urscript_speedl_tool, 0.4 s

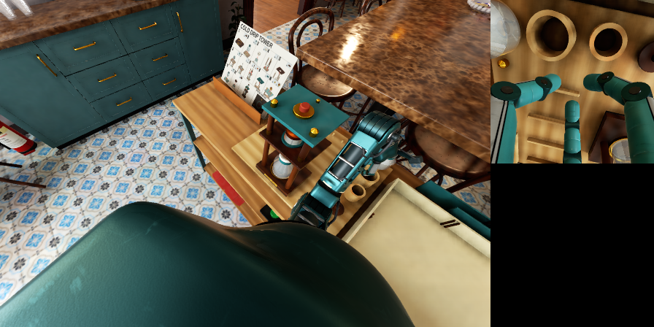R 404 532 322, 14 99 5, -92 14 -35, 31, tips 0 -24 153, 20 12 153, -20 12 153. Base. Head 38 59. Camera 670, 0 85 52, 100 0 0

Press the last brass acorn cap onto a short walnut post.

speedl(in_tool([0.000, 0.005, 0.031, 0.00, 0.00, 0.00]), a=5)
rq_move(201)
set_thumb([0.000, 0.000, 0.000])
set_index([0.000, 0.000, 0.000])
set_middle([0.000, 0.000, 0.000])
set_base([0.000, 0.000, 0.000])
set_head([0.00, 0.00])
